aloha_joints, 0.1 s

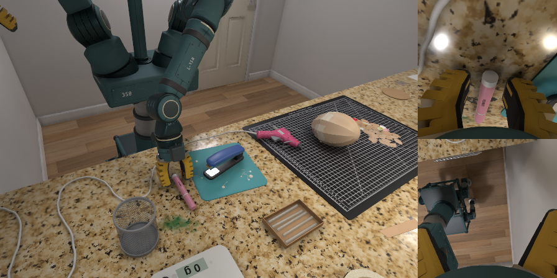R joints 17 -6 -7 107 -20 72 -20, 363 -432 361, 0 0 -100, 0 -100 0, 87. L joints -18 69 14 85 -74 39 -99, 604 -117 16, 34 -1 -94, 4 100 0, 38. Torso joints 191. Camera 1050 -309 520, -67 43 -61, 51 86 5
[-0.311, 1.208, 0.241, 1.481, -1.293, 0.680, -1.731, 0.43, 0.305, -0.107, -0.128, 1.866, -0.349, 1.249, -0.344, 1.00, 0.191]

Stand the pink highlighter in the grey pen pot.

[-0.311, 1.208, 0.242, 1.481, -1.292, 0.680, -1.731, 0.10, 0.305, -0.108, -0.128, 1.866, -0.349, 1.249, -0.344, 1.00, 0.191]
